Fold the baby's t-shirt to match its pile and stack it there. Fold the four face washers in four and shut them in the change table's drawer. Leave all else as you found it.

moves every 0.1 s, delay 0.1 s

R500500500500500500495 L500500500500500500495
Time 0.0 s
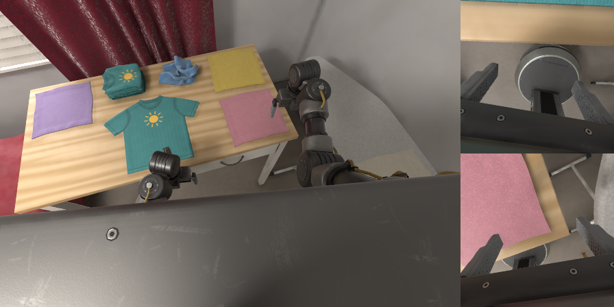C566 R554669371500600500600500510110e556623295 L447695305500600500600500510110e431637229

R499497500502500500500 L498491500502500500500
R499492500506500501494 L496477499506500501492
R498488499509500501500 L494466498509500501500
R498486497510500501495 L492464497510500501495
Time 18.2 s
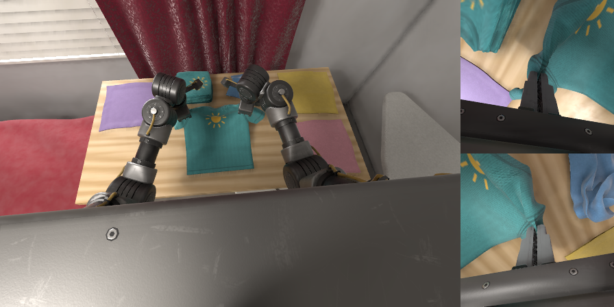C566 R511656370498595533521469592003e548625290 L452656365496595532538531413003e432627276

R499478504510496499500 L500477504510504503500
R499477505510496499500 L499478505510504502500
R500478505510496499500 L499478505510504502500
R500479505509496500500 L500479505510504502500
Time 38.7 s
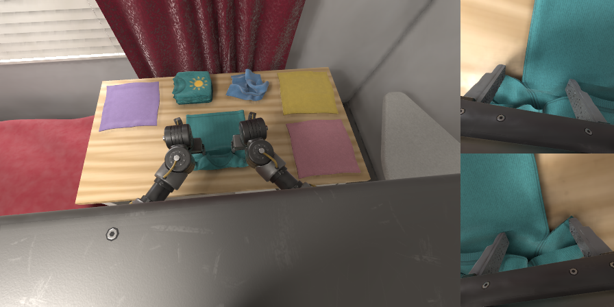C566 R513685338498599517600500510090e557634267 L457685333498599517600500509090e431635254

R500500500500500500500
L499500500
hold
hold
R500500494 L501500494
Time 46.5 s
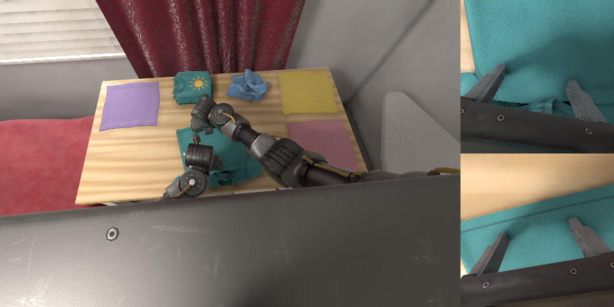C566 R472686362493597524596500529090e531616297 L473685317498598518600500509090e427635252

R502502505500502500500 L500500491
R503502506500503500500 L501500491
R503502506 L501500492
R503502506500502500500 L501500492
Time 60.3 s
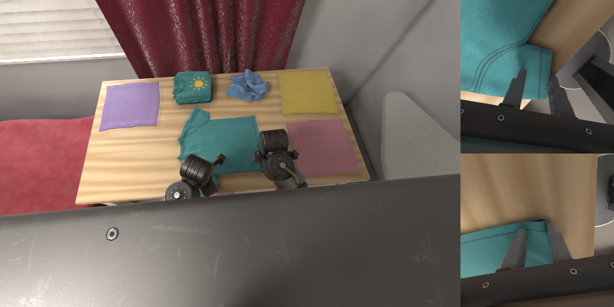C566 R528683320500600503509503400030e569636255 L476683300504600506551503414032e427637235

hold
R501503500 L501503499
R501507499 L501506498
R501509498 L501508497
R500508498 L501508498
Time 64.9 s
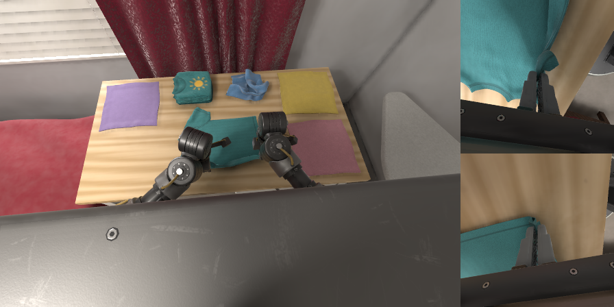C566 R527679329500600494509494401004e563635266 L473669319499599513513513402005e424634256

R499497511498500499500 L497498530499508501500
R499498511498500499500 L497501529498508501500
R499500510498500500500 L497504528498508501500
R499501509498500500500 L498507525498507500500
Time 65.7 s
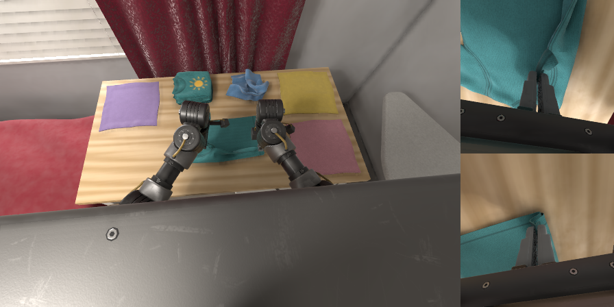C566 R527679337500599488510488401004e557633274 L471673340500600507491507401005e439631267

R500504504498500499500 L499513510498507501500
R500504503498500500500 L499513507498508500500
R500504501498500500500 L499512505498508500500
R500504501498500500500 L499511503498508500500
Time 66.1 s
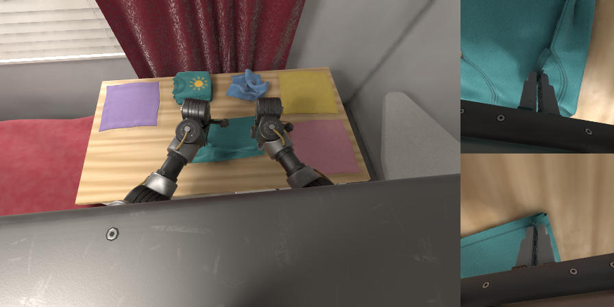C566 R527681338501599485509485402004e555632276 L471678344500600503480503402004e443629270

R500504500498500500500 L500510502498507501500
L500507501498505500500
R500501500
hold
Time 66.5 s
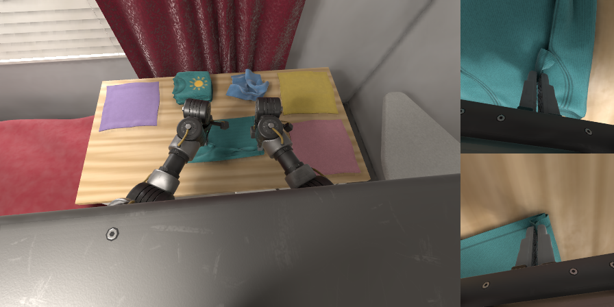C566 R527682338501599483509483402004e554631277 L471682345500600500472500404004e445628272

hold
hold
R500500500499500500510 L500500500500500500505
R500500503499500500506 L501500503502500500500
R499499505500500500516 L501500505503499501515
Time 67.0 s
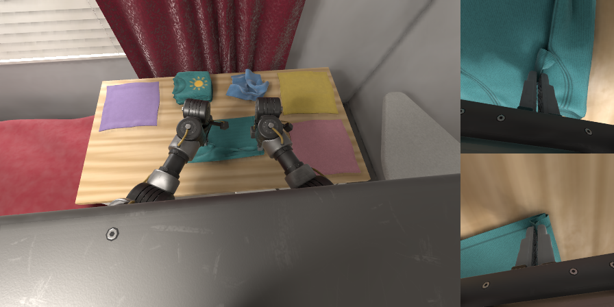C566 R527682338501599483509483402004e554631277 L471682345500600500471500404004e445628272

R499499507 L501501507504499501500
R499499507500500500520 L501501507504499500510
R500499507 L502501507504499500500
R499500507500500500510 L502500507504499500510
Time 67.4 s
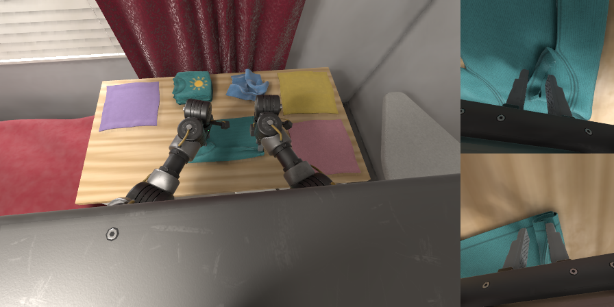C566 R526682341501598483509483402030e553630280 L471682347499600505472505404030e444628272

R499500507 L502500508504499500500
R499499507500500500510 L502500508504499500510
R499499508 L502501507504499501500
R499499507 L501501506504499501500
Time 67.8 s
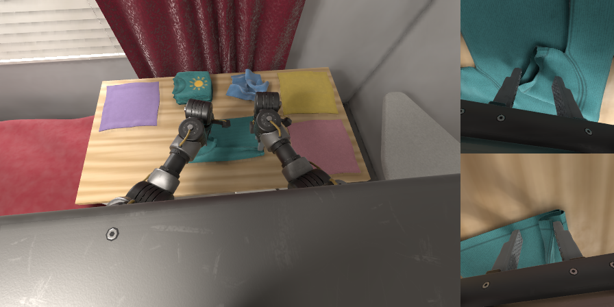C566 R526682344501598482509482402050e551629282 L472682350499599510474510404050e444628272

R500500504 L500500504
L500500502
hold
hold
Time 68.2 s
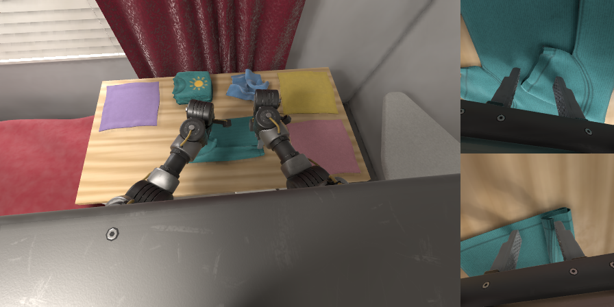C566 R526682346501598482510482402050e550628284 L472683352498599514475513404050e444628273

hold
R500499502503500500500 L500496501502501500500
R499499503505500500500 L499493502503501500500
R499498505506500500500 L497492503503502500500
R499498507506500500500 L495493505503502500500
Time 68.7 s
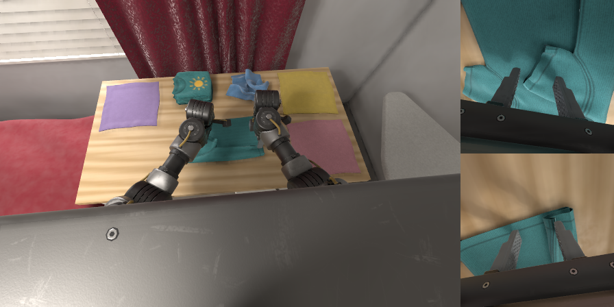C566 R526681346501599487509487401050e551629283 L472681353498599516474515405050e443628272

R499497510505500501500 L494493507503501501500
R499497512505500501495 L494493508503501501496
R499497514506500501500 L493493509503502501500
R499496515507500500491 L491494510503502501492
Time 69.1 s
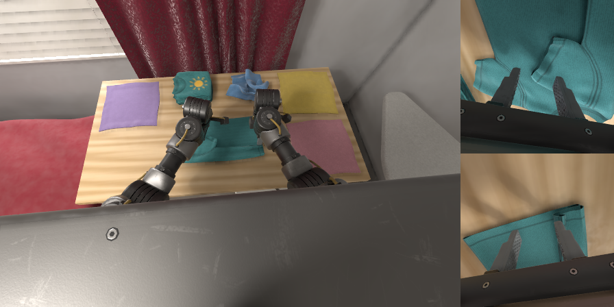C566 R525680351500600494509494401047e551629282 L470678355498598520471519406050e441628273

R499494519507500500500 L489493511503502501500
R499493523507500501495 L487493513502502500496
R499493526507500501500 L484494515502502500500
R500492529507500501496 L483494517502502501496
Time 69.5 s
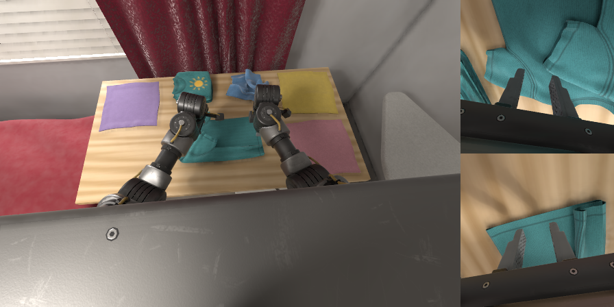C566 R525678359499600504509504401036e550628285 L465675360498597524468522408038e439627275

R500491532507500500500 L481494519503501501500
R500490532507500501500 L481494519503501501500
R499494521 L487497512
R500497508502500500500
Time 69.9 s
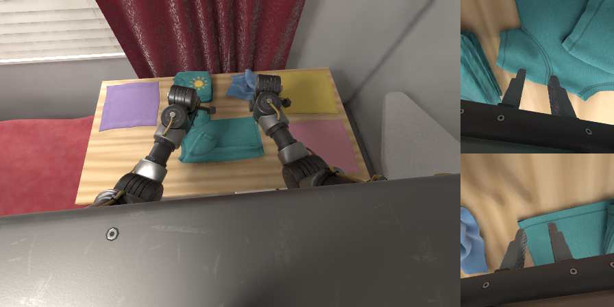C566 R525674371498599513509513401032e547625290 L458673367497596527466525409034e437626278

hold
hold
L500499500
hold
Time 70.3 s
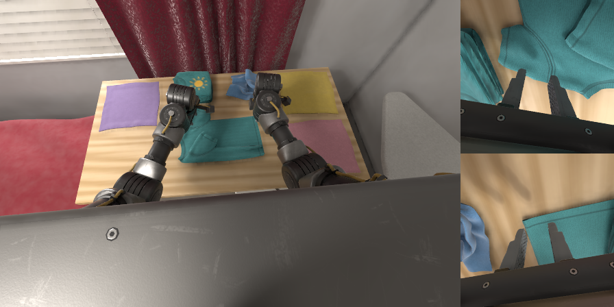C566 R525674372498599514509514401032e547624292 L457673368497596528466525409034e437625279

hold
L499500501
hold
hold
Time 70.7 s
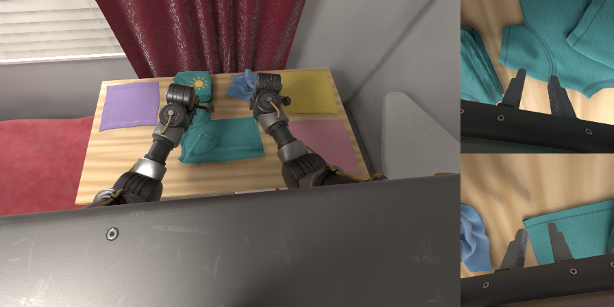C566 R525674372498599514509514401032e547624291 L457673368497596527466525409034e437625279

hold
hold
Re502504500 Le503503500
Re503507501 L500499500e502507500
Re504511502 Le500511501
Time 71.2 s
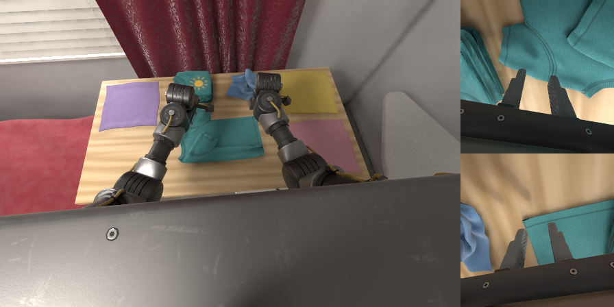C566 R525673372498599514509514401032e547624291 L457672368497596528466525409034e437625279

R500499500e504513503 L500499500e497513502
Re505516504 Le497516503
Re506517505 Le497518504
R500499500e507518506 Le498519504
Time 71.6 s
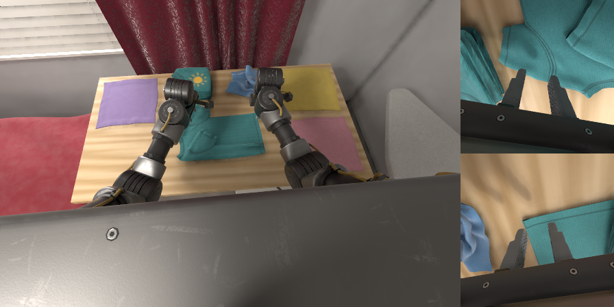C566 R525667372498599514509514401032e549623292 L457666368497596528466525409034e437624279

Re507518507 Le498519505
Re506518507 Le498519506
Re506518508 Le498519506
R500500500e505517507 Le499517506
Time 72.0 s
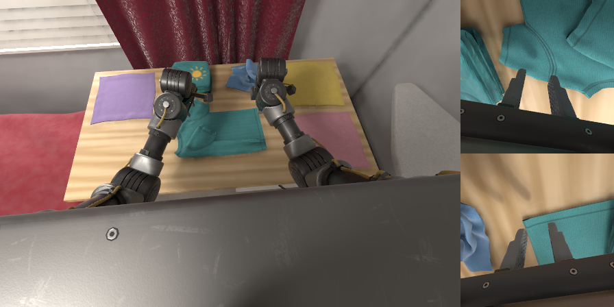C566 R525658372498599514509514401032e551622295 L457657368497596528466525409034e436623281

Re504515507 Le499516506
R500500500e503513506 L500500500e499513505
Re503510505 Le499511504
R500501500
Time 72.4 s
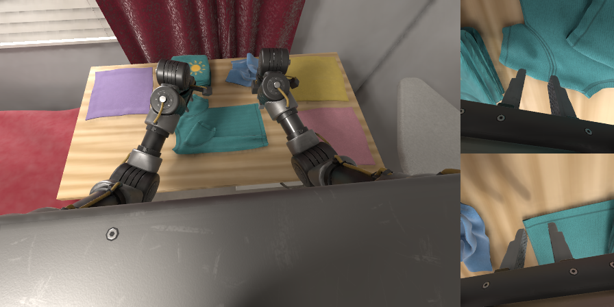C566 R525651372498599514509514401032e553621298 L457650368497596528466525409034e435622283

Re501505502 L500501500e499505502
hold
hold
hold
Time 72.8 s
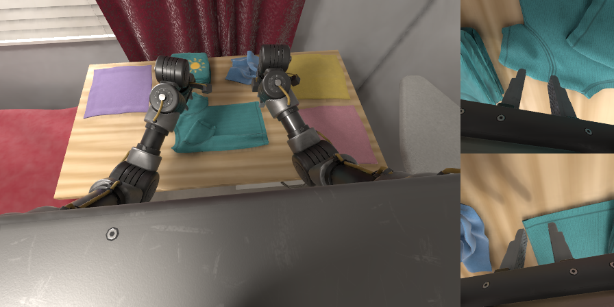C566 R525649372498599514509514401032e554621299 L457648368497596528466525409034e435622284

hold
R499503501498500500500 L502504506496500499500
R498507503496500500500 L505507513493499499500
R498509506495500499500 L508508517491499499500
R498509506495500499500 L508508518491499500500
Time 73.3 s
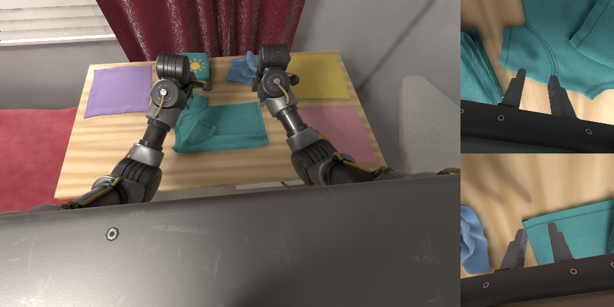C566 R525650373498599511509511401032e553620300 L458649371498597523467521408034e438620288

R498508505495500499500 L507508517491499499500
R498508504495500500497 L507507516492498499500
R498508504496501500497 L507507516492498499500
R498509505496501500500 L507507517492499500500
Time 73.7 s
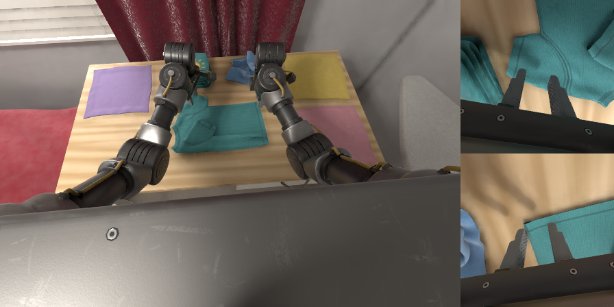C566 R524654375500600504509504401032e549617303 L461653377499599510469509405034e444611297

R499508506495500499500 L507508517492499500500
R499507505495500499500 L506507516492499499500
R499505502 L505504509495499499500
L502501503
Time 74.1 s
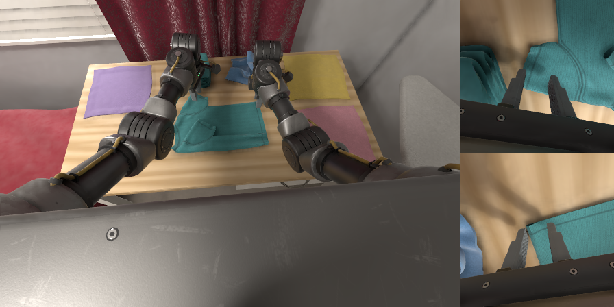C566 R523657377500600497509497400029e545614306 L464656384499600498470498404034e449597309

hold
L500499499500500500500
R500500500
hold
